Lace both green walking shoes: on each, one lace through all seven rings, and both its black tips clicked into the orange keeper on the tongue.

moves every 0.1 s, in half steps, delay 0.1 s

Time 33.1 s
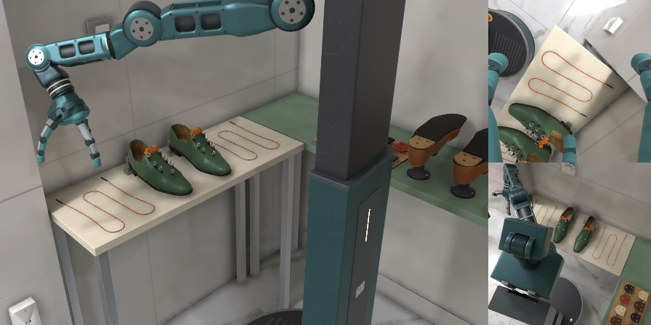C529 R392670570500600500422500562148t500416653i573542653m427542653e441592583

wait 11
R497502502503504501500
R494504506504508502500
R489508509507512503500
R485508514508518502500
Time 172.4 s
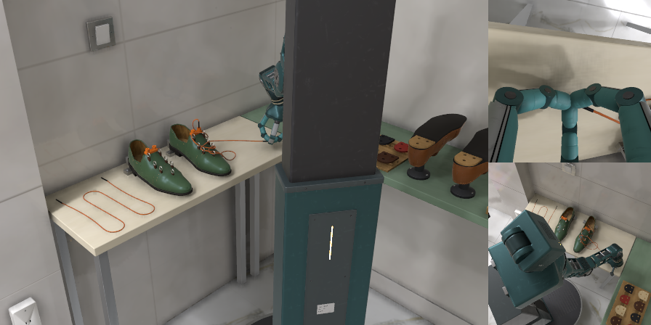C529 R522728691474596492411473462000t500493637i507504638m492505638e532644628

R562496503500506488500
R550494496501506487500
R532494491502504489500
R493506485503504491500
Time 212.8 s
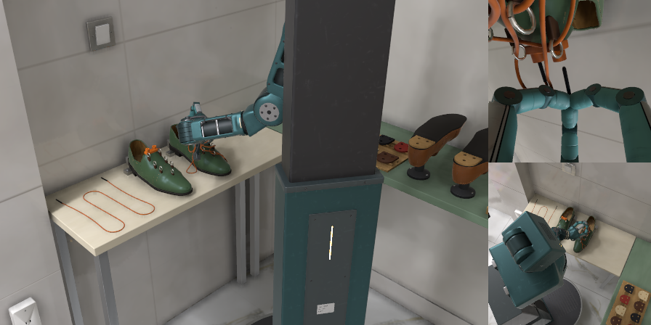C529 R456693672470504595427435480000t500493637i507504636m494504636e518652597

hold
hold
hold
R499504503502500499500
R499508503504500500500
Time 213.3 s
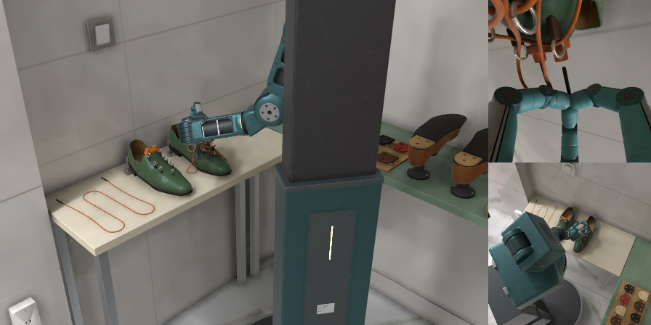C529 R456693672470505595427435480000t500493637i507504636m494504636e518652597

R502508499
R503506493
R502504489
R502504489
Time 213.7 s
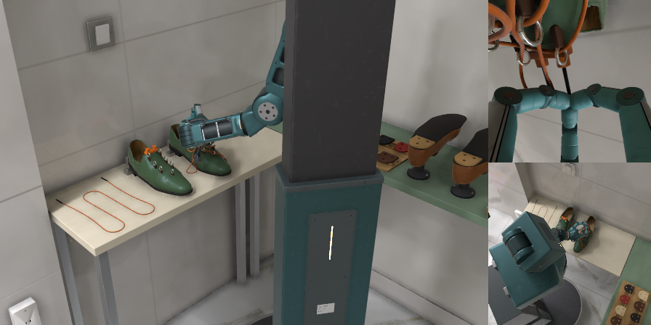C529 R456695672470503595427435479000t500493637i507504636m494504636e517651597

R502504492
R502504499
R499504503
R497506507i492495494m506497495
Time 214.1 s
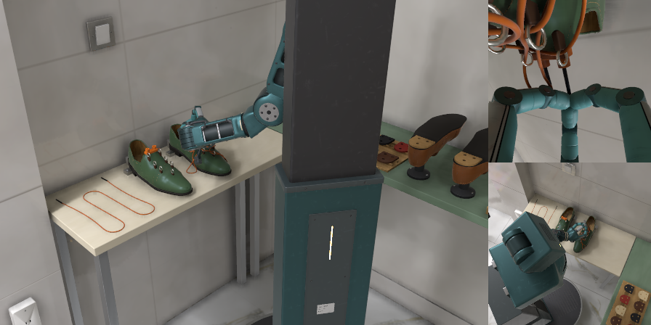C529 R457695670470503595427435479000t500493637i507504636m494504636e517651597

Rt500506496i493496495m505497496
Ri492495494m506497495
Rt500507495i491495493m507496494
hold
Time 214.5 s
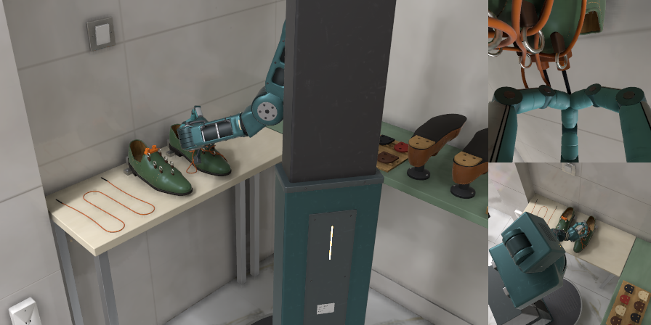C529 R456696671470502595427435479000t500493637i507504637m494504636e516651597

hold
R500506500
R500508500
R502508499499500498500
R502508499
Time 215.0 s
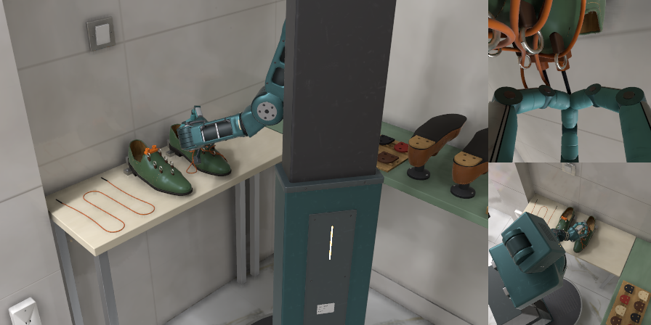C529 R456696671470502595427435479000t500493637i507504637m494504636e516651597

hold
hold
R502500499
R503494501
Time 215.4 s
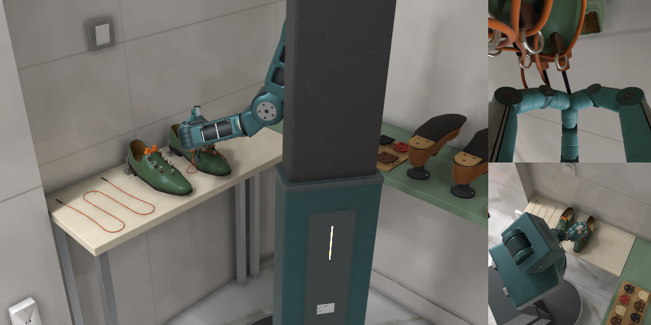C529 R456696671470502595427435479000t500493637i507504637m494504636e516651597

R499488503
R497484507i492495494m506497495
Rt500504497i494497496m503498497
R501496502i495497497m502499498
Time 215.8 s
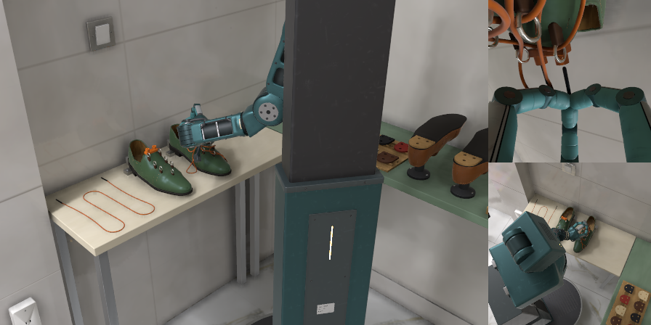C529 R456694672470503595426436479000t500493637i507504637m494504636e517651597

hold
Rm503498498
Rt500504497
hold
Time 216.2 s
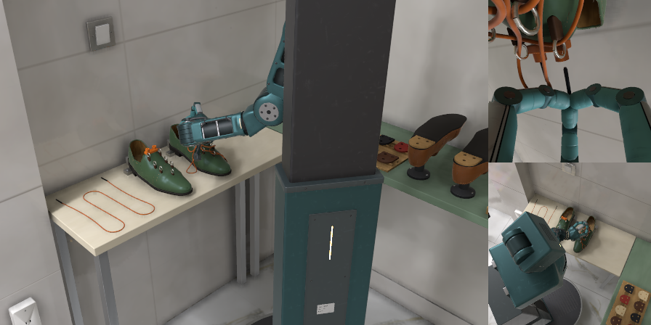C529 R456693672470503595426436479000t500492637i507504637m493504636e518651597

R499498503504500500500
R498498504515500497500
R499500506517500496500
R498506504
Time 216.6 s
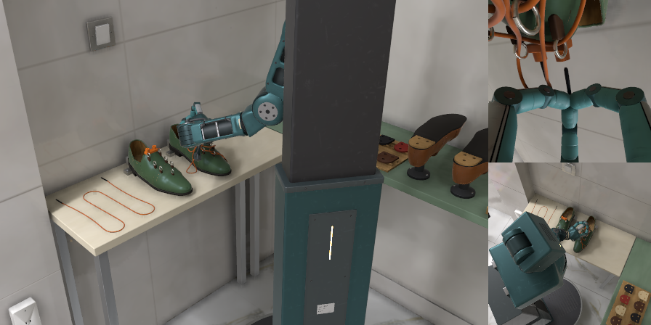C529 R456693672470499595426437476000t500492637i507504637m493504636e516651597

R500508500
R501508494
R503506491
R504504488
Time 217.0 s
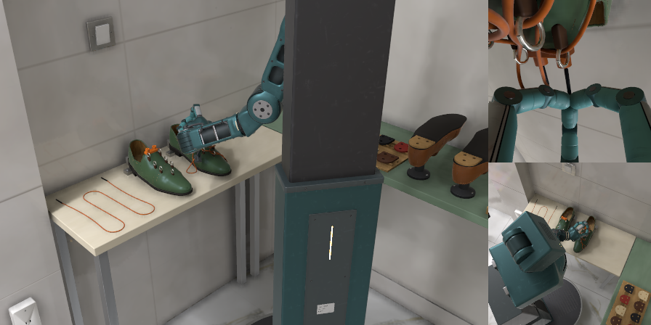C529 R456694672470496595425439474000t500492637i507504637m493504636e514650598

R503504491
R502504496
R500506500
R499506503
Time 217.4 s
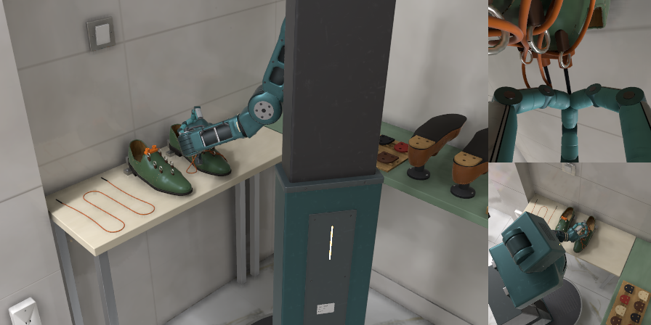C529 R457695671470496595425439474000t500492637i507504637m493504636e514650597

R499504503
R499502503
hold
hold
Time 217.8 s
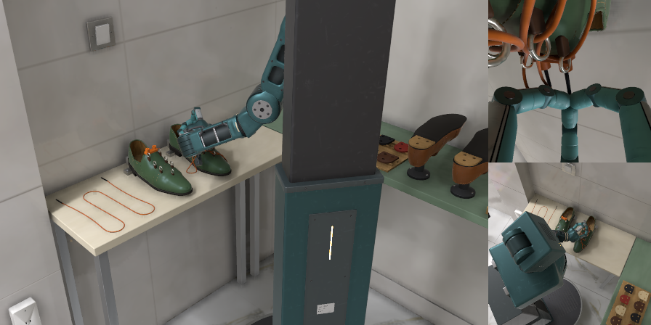C529 R456696671470496595425439474000t500492637i507504637m493504636e513650598

hold
R500506500
R500510500
R500514500
